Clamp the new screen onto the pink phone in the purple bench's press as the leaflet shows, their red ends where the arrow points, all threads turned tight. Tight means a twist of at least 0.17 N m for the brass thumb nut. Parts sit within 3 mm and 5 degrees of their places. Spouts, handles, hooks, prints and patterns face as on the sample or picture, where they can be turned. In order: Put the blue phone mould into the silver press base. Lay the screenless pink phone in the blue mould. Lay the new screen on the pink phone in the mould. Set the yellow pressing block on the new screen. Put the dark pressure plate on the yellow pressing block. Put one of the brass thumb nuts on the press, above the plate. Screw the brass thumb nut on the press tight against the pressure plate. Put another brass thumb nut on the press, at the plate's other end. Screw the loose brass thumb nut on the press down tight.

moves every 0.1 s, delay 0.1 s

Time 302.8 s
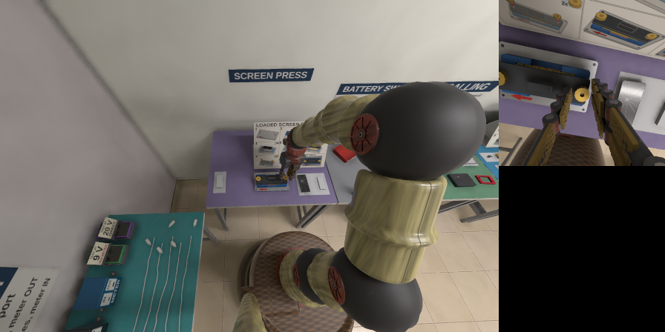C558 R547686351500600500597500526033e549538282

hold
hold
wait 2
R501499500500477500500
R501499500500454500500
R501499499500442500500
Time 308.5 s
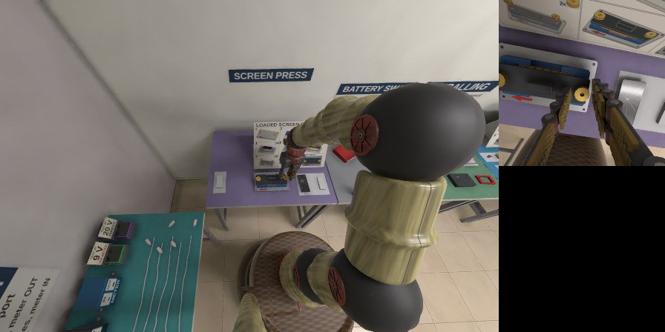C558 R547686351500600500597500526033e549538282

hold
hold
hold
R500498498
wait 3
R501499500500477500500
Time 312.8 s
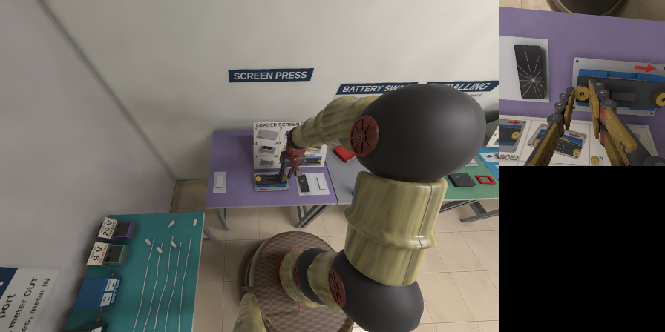C558 R547686351500600500400500505022e549538282

R499498499500559500500
R499498500500559500500
R499498500501559500500
R499498500501560500500
R499498500501560500500
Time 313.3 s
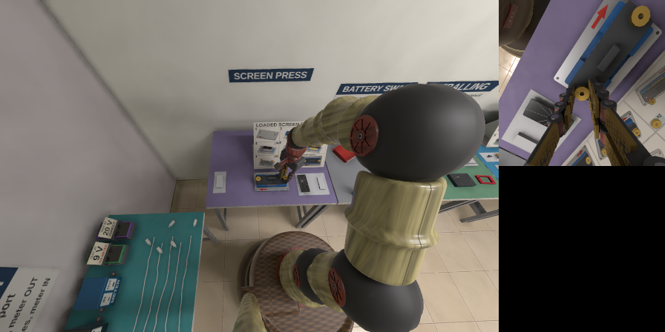C558 R547686351500600500455500589022e549538282

R500498500500559500500
R500498500500559500500
R500498500501559500500
R500498500501559500500
R500498500501559500511
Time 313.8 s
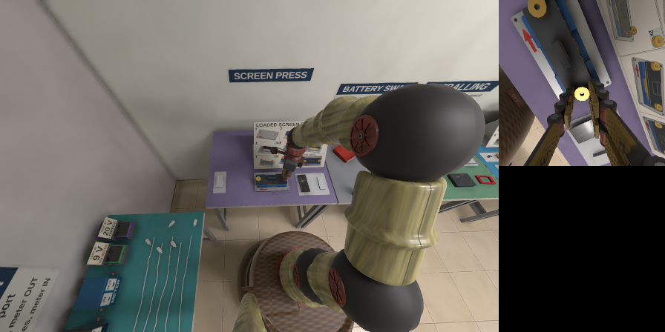C558 R547686351500600500546500589022e549538282

R500498499500558500500
R500498499500554500500
R500498499500535500500
R500498499500514500500
hold
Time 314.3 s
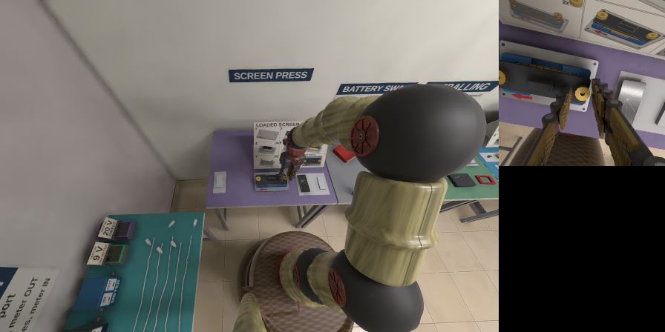C558 R547686351500600500597500526033e549538282

hold
R501499499
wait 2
R501499499500477500500
R501499499500454500500
R500499499501443500500
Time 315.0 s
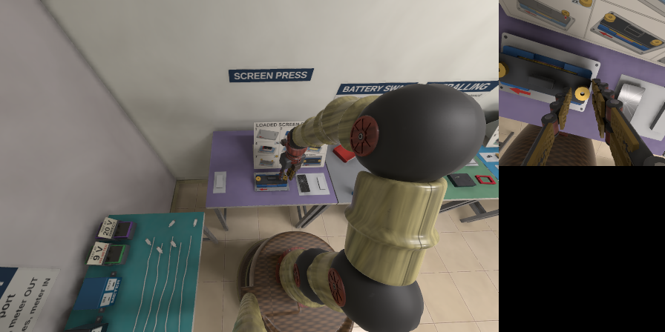C558 R547686351500600500589500545033e549538282

R500498499501443501500
R501498499500442501500
R501498500500442500500
R501499500500442500500
R501499499500442500500
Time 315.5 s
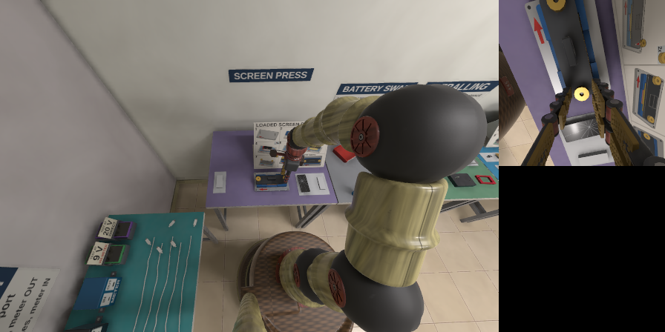C558 R547686351500600500507500600033e549538282

R501499499500442500500
R500498499500442500500
R500498499500442501500
R501499499500443501500
R501499499500443500500
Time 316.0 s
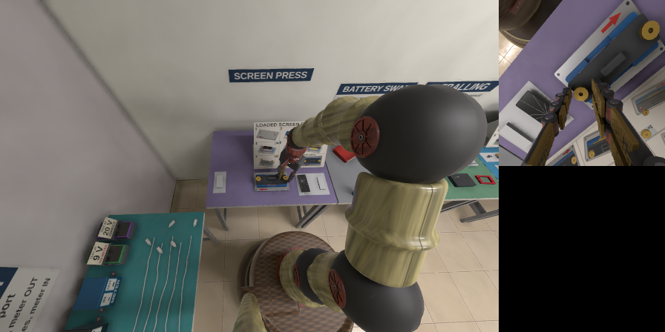C558 R547685351500600500418500557033e549538282

R501499500500442500500
R501498500500442500500
R501498499500442500500
R500498499500442500500
R500499499500442501500
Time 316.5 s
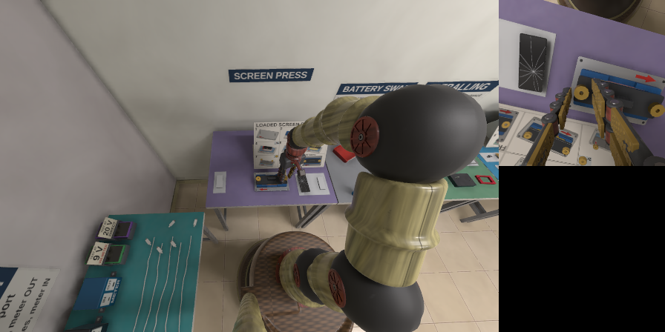C558 R547685351500600500409500459033e549538282

R501499500500442501500
R501499499500442500500
R501499499500442500500
R500499499500442500500
R501498499500443501500
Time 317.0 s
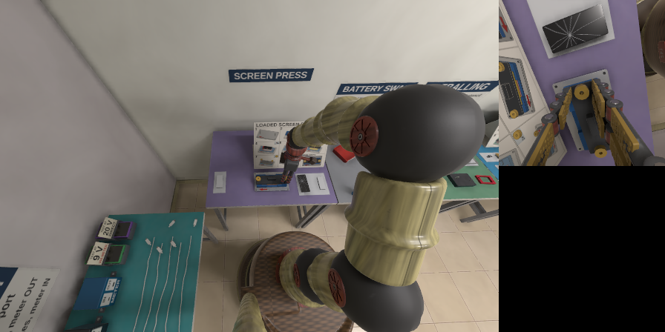C558 R547686351500600500500500400033e549538282

R501498499501443501480
R501498499501442501500
R500499499500449500500
R500499500500488500500
R501499500500531500500
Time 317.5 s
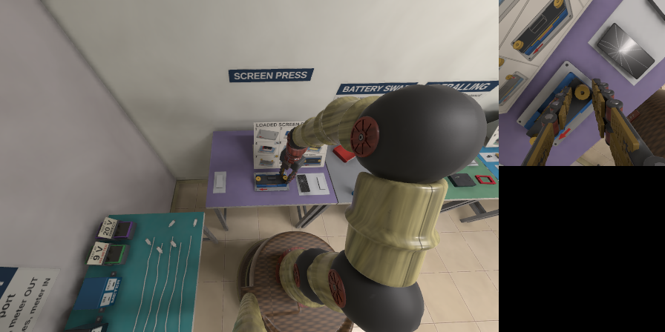C558 R547686351500600500574500432033e549538282

R501498499500554500500
R501498499500558499500
R500498499500558499500
R499498499500558500500
R499498499500559500500
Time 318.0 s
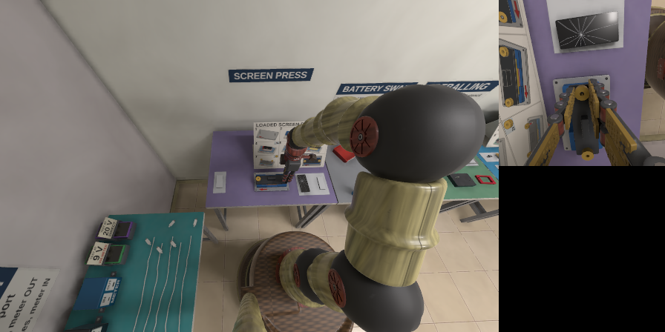C558 R547686351500600500478500402022e549538282

R499498499500559500500
R499498499501558500500
R499498500501558500500
R499498500500559500500
R499498500500559500500
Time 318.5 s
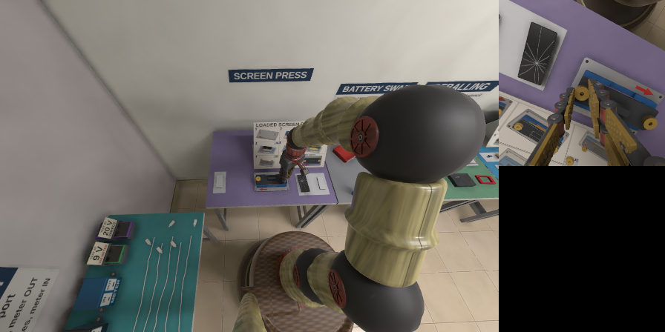C558 R547686351500600500408500460022e548538282

R499498500501558500500
R499498500501558500500
R499498500501559500500
R500498500500559500500
R500498500500558500500
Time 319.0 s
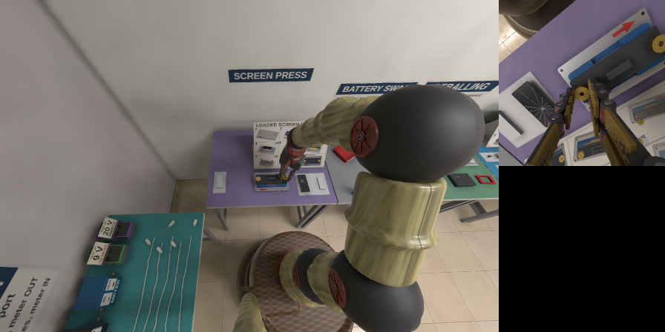C558 R547686351500600500420500559021e549538282

R500498500501558500500
R500498500501559500500
R500498500500559500500
R500498500500558500500
R500498500500554500500
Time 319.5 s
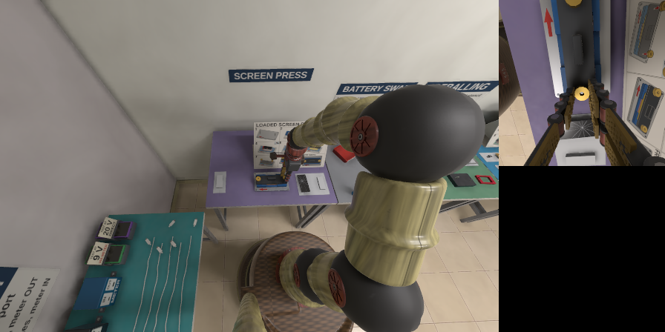C558 R547686351500600500521500598021e549538282

R500498500500535500500
R500498499500515500500
hold
hold
R500497499500517500500
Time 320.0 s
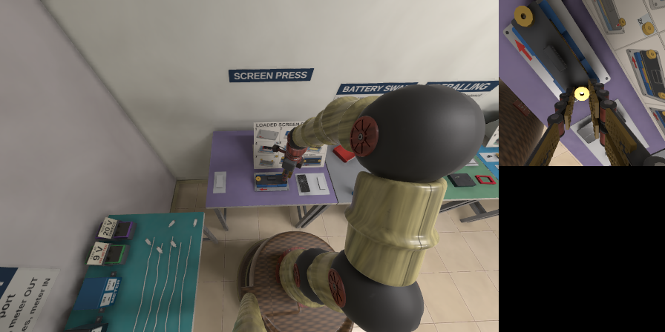C558 R547686351500600500551500586021e549538282

R500497499500534500500
R500497499500541500500
R500497499500539500500
R500497499500534500500
R500497499500528499500
